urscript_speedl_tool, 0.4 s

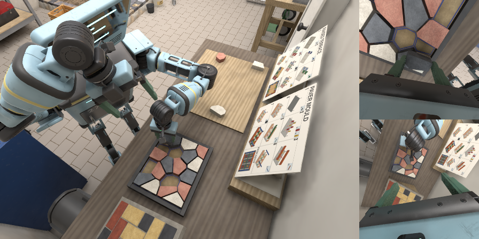R -130 431 342, 36 93 4, 90 -36 23, 110. L -76 826 454, 0 100 0, -97 0 24, 64. Base. Camera 927, -1 83 56, 100 1 0

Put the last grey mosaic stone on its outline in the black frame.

speedl(in_tool([0.000, 0.000, 0.000, 0.00, 0.00, 0.00]), a=5) # right
rq_move(0) # right
speedl(in_tool([0.050, 0.031, 0.007, 0.01, -0.01, 0.22]), a=5) # left
rq_move(128) # left
set_base([0.000, 0.000, 0.000])
